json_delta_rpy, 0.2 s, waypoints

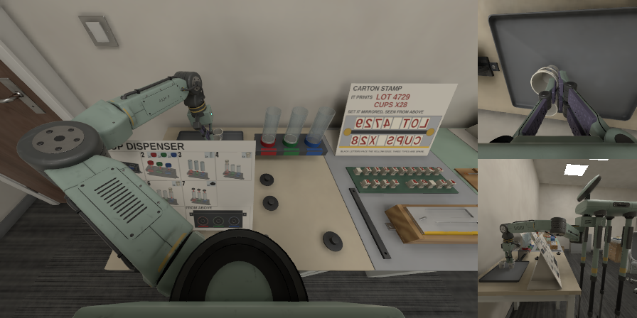R 756 128 73, 0 -15 -99, 0 99 -15, 3. Base. Head 0 50. Camera 233 0 555, 64 0 -77, 0 -100 0

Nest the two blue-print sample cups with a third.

{"arm": {"position": {"x": -0.4, "y": -0.1, "z": -2.7}, "rotation": {"roll": 0.0, "pitch": 0.1, "yaw": 0.0}, "grip": 0.12}, "base": {"forward": -0.1, "left": -0.2, "turn_left": 0.0}}
